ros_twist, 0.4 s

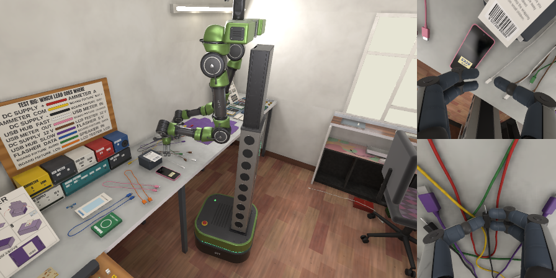R 539 -187 799, -2 3 -100, -86 51 3, 6, tips 0 -12 127, 12 12 130, -12 12 129. L 385 210 924, -3 3 -100, 36 -93 -4, 23, tips 0 21 129, 12 -20 131, -12 -20 131. Base. Camera -265 1282 1757, 28 -82 -50, -94 -34 2

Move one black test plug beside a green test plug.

right_twist: {linear: {x: 0.001, y: 0.002, z: 0.031}, angular: {x: 0.00, y: 0.00, z: 0.00}}
right_gripper: {position: 0.000}
right_thumb: {thumb_x: 0.000, thumb_y: 0.000, thumb_z: 0.000}
right_index: {index_x: 0.000, index_y: 0.000, index_z: 0.000}
right_middle: {middle_x: 0.000, middle_y: 0.000, middle_z: 0.000}
left_twist: {linear: {x: 0.000, y: 0.000, z: 0.000}, angular: {x: 0.00, y: 0.00, z: 0.00}}
left_gripper: {position: 0.023}
left_thumb: {thumb_x: 0.000, thumb_y: 0.000, thumb_z: 0.000}
left_index: {index_x: 0.000, index_y: 0.000, index_z: 0.000}
left_middle: {middle_x: 0.000, middle_y: 0.000, middle_z: 0.000}
cmd_vel: {linear: {x: 0.000, y: 0.000}, angular: {z: 0.000}}
